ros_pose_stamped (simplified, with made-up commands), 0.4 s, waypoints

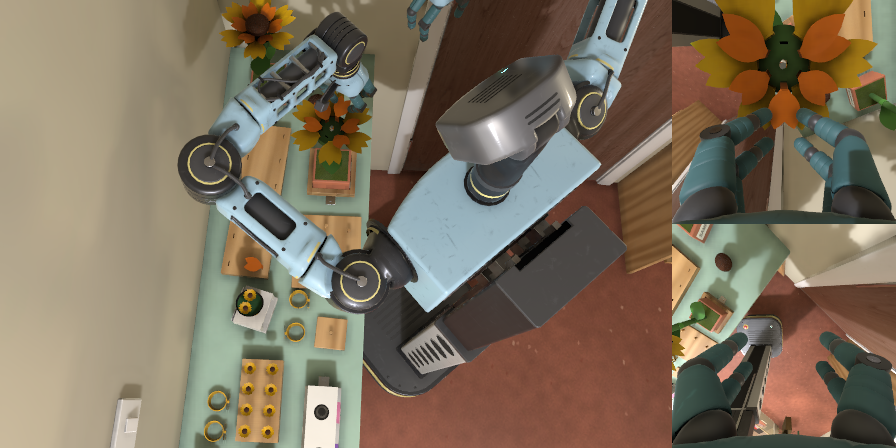R 397 -247 353, 1 0 -100, -1 -100 0, 74, tips 19 -45 131, 19 45 131, -19 45 131, -19 -45 131. L 398 -22 289, 4 -13 -99, 95 31 0, 24, tips 19 20 131, 19 -20 131, -19 -20 131, -19 20 131. Base. Camera -39 364 1284, 23 -19 -95, -63 -78 0
right_pose: {position: {x: 0.3974, y: -0.2466, z: 0.3530}, orientation: {x: -1.000, y: 0.007, z: -0.006, w: 0.000}}
right_gripper: {position: 0.0743}
right_thumb: {thumb_x: 0.0186, thumb_y: -0.0454, thumb_z: 0.1307}
right_index: {index_x: 0.0186, index_y: 0.0451, index_z: 0.1311}
right_middle: {middle_x: -0.0186, middle_y: 0.0449, middle_z: 0.1309}
right_ring: {ring_x: -0.0186, ring_y: -0.0451, ring_z: 0.1307}
left_pose: {position: {x: 0.3984, y: -0.0225, z: 0.2890}, orientation: {x: 0.585, y: 0.808, z: -0.041, w: 0.054}}
left_gripper: {position: 0.0239}
left_thumb: {thumb_x: 0.0186, thumb_y: 0.0202, thumb_z: 0.1312}
left_index: {index_x: 0.0186, index_y: -0.0199, index_z: 0.1308}
left_middle: {middle_x: -0.0186, middle_y: -0.0198, middle_z: 0.1306}
left_ring: {ring_x: -0.0186, ring_y: 0.0196, ring_z: 0.1306}
base: {forward: 0.0000, left: 0.0000, turn_left: 0.000}

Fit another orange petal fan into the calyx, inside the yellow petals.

right_pose: {position: {x: 0.3974, y: -0.2465, z: 0.3530}, orientation: {x: -1.000, y: 0.007, z: -0.006, w: 0.000}}
right_gripper: {position: 0.0748}
right_thumb: {thumb_x: 0.0186, thumb_y: -0.0462, thumb_z: 0.1306}
right_index: {index_x: 0.0186, index_y: 0.0460, index_z: 0.1310}
right_middle: {middle_x: -0.0186, middle_y: 0.0458, middle_z: 0.1309}
right_ring: {ring_x: -0.0186, ring_y: -0.0459, ring_z: 0.1307}
left_pose: {position: {x: 0.3976, y: -0.0217, z: 0.2785}, orientation: {x: 0.581, y: 0.810, z: -0.032, w: 0.069}}
left_gripper: {position: 0.0207}
left_thumb: {thumb_x: 0.0186, thumb_y: 0.0189, thumb_z: 0.1309}
left_index: {index_x: 0.0186, index_y: -0.0179, index_z: 0.1302}
left_middle: {middle_x: -0.0186, middle_y: -0.0201, middle_z: 0.1307}
left_ring: {ring_x: -0.0186, ring_y: 0.0199, ring_z: 0.1307}
base: {forward: 0.0000, left: 0.0001, turn_left: 0.000}
